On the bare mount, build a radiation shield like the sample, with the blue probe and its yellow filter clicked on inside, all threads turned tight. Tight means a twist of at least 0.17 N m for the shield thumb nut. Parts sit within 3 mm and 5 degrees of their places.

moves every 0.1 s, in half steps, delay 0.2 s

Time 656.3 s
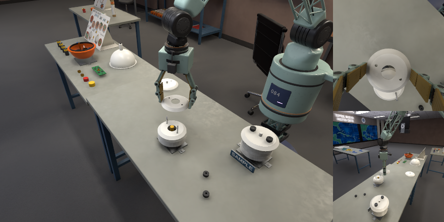C538 R507638438500600502591501458124e583472476

R490522448496516502500
R494514476494508502500
R498506492
R500500500498500500500
hold
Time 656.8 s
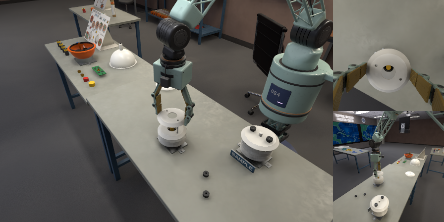C538 R505641425500600501585501447124e581477469

R500502500
hold
hold
R500510500
R500520500
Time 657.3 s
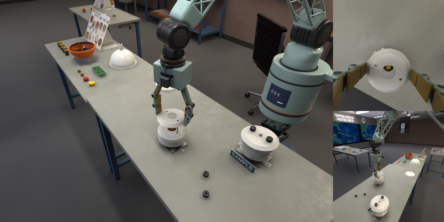C538 R505641425500600500585500447124e581477469

R500524500
R500522500
R500534500
R500550500
R500548500
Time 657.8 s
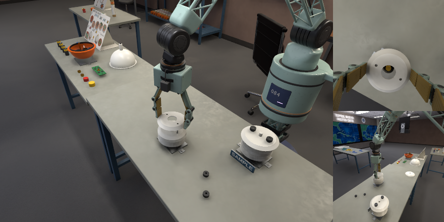C538 R505647425500600501585500447124e578481467

R500532500
R502514500
hold
hold
hold
